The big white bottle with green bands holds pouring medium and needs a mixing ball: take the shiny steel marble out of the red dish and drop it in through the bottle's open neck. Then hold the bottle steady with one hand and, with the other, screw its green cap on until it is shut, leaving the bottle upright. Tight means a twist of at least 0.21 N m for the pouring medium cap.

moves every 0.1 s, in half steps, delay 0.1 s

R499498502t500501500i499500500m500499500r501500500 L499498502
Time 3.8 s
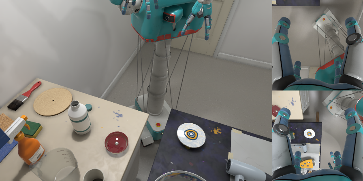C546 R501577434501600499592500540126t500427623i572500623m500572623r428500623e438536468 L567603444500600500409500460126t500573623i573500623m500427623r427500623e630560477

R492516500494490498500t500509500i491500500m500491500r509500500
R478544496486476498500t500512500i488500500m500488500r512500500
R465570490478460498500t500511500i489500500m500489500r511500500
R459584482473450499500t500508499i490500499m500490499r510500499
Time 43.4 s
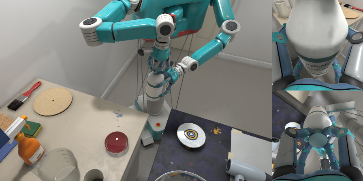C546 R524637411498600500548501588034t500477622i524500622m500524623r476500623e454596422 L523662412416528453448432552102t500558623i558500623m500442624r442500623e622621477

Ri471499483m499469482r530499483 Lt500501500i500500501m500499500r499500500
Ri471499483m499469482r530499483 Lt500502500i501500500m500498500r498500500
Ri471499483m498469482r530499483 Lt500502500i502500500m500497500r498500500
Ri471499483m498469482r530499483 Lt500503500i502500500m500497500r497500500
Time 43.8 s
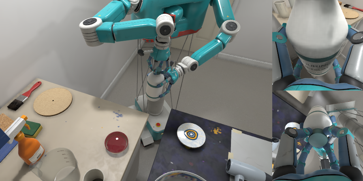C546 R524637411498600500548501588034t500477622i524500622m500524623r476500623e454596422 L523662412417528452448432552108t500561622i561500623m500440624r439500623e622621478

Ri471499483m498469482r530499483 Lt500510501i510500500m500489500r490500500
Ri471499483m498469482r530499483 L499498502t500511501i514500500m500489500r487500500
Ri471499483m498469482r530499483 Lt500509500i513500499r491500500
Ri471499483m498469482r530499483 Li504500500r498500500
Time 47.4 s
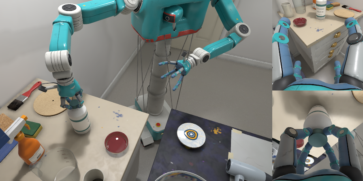C546 R435649369500600500548500588034t500477622i524500622m500524623r476500623e427590442 L539655421417528452448432551126t500572623i573500623m500427624r428500623e642629487

Ri471499484m498469482r530498483
R499494502i471498484m498469482r530498483
Ri471498484m498469482r530498483
Ri471498484m498469482r530498483
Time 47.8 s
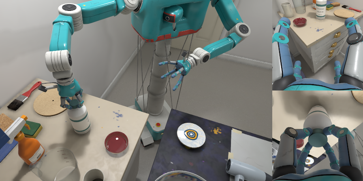C546 R435649370500600500548500587034t500477622i524500622m500524623r476500623e427590442 L539655421417528452448432551126t500572623i573500623m500427624r428500623e642629487

R499496502i471498484m498469482r530498483
Ri471498484m498469482r530498483
R499498502t500511495i484499493m499483493r516499493
Rt500499500i499500500m500499500r501500500
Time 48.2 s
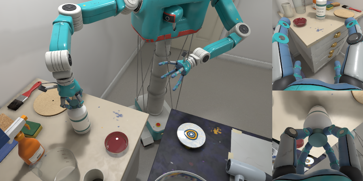C546 R435649369500600500548500587034t500477622i524500622m500524623r476500623e427590442 L539655421417528452448432551126t500572623i573500623m500427624r428500623e642629487

Rt500499500i501500500m500501500r499500500
Rt500498500i502500500m500503500r498500500
Rt500497500i503500500m500503500r497500500
Rt500492500i508500500m500508500r492500500
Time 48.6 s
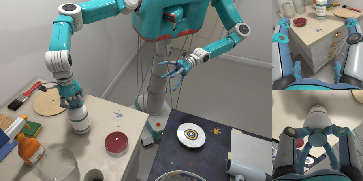C546 R435649369500600500548500587039t500474623i526500623m500526623r474500623e427590442 L539655421417528452448432551126t500572623i573500623m500427624r428500623e642629487

Rt500489500i511500500m500511500r487500499
Rr490500500
Ri506500500r494500500
Rm500502500
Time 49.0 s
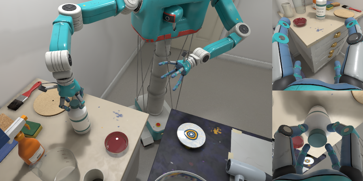C546 R435649370500600500548500587058t500464623i535500623m500535623r464500623e427590442 L539655421417528452448432551126t500572623i573500623m500427624r428500623e642629487

hold
hold
hold
hold
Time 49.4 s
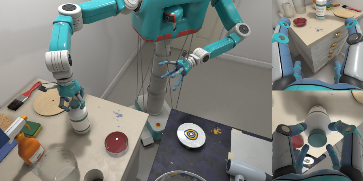C546 R435649370500600500548500587061t500463623i537500623m500538623r462500623e427590442 L539655421417528452448432551126t500572623i573500623m500427624r428500623e642629487

R499486502
R499466504
R504444509
R507430519
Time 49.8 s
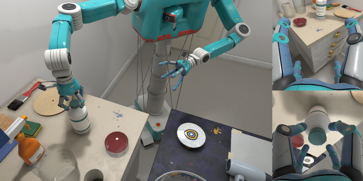C546 R435646370500600500548500587061t500463623i537500623m500538623r462500623e427589442 L539655421417528452448432551126t500572623i573500623m500427624r428500623e642629487

R508432523502500499500
R507444521
R504464514
R502482507500500500500
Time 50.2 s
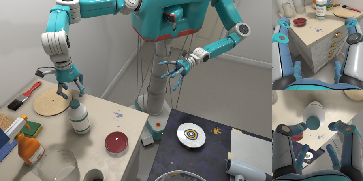C546 R436632374500600500549499587061t500463623i537500623m500538623r462500623e425582446 L539655421417528452448432551126t500572623i573500623m500427624r428500623e642629487

hold
hold
hold
hold
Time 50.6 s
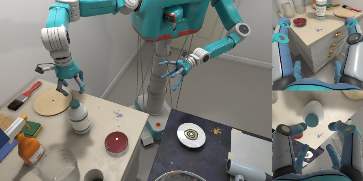C546 R437631374500600501549499587061t500463623i537500623m500538623r462500623e425581446 L539655421417528452448432551126t500572623i573500623m500427624r428500623e642629487

hold
hold
hold
hold
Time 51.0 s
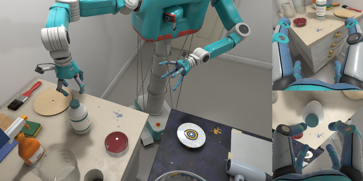C546 R437631374500600501549499587061t500463623i537500623m500538623r462500623e425582446 L539655421417528452448432551126t500572623i573500623m500427624r428500623e642629487

hold
hold
hold
hold
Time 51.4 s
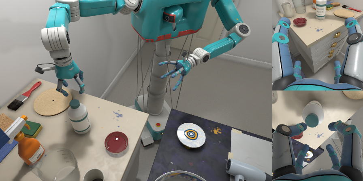C546 R437631374500600501549499587061t500463623i537500623m500538623r462500623e425582446 L539655421417528452448432551126t500572623i573500623m500427624r428500623e642629487

hold
hold
hold
